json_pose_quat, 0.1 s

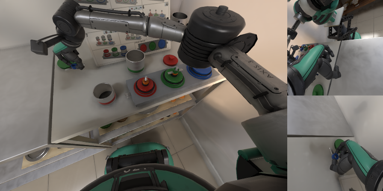R 533 228 37, 0 1 -100, 49 87 1, 9, tips 18 29 106, 18 63 108, 6 43 70, -10 40 62, -21 39 56. L 381 392 111, 1 -1 -100, 59 81 0, 21, tips 16 -22 106, 17 -73 108, 6 -44 74, -9 -40 66, -21 -39 59. Base. Camera 182 -11 351, 49 -10 -87, -14 -99 4
{"right": {"position": [0.533, 0.228, 0.037], "rotation": [0.001, -0.252, -0.968, -0.003], "gripper": 0.009, "thumb": [0.018, 0.029, 0.106], "index": [0.018, 0.063, 0.108], "middle": [0.006, 0.043, 0.070], "ring": [-0.010, 0.040, 0.062], "little": [-0.021, 0.039, 0.056]}, "left": {"position": [0.381, 0.392, 0.111], "rotation": [0.006, 0.309, 0.951, -0.004], "gripper": 0.021, "thumb": [0.016, -0.022, 0.106], "index": [0.017, -0.073, 0.108], "middle": [0.006, -0.044, 0.074], "ring": [-0.009, -0.040, 0.066], "little": [-0.021, -0.039, 0.059]}, "base": [0.000, 0.000, 0.000]}

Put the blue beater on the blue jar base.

{"right": {"position": [0.528, 0.187, 0.070], "rotation": [0.003, -0.252, -0.968, -0.003], "gripper": 0.000, "thumb": [0.017, 0.032, 0.105], "index": [0.019, 0.058, 0.106], "middle": [0.006, 0.043, 0.067], "ring": [-0.010, 0.040, 0.059], "little": [-0.020, 0.040, 0.054]}, "left": {"gripper": 0.022, "thumb": [0.016, -0.021, 0.106], "index": [0.017, -0.073, 0.107]}}
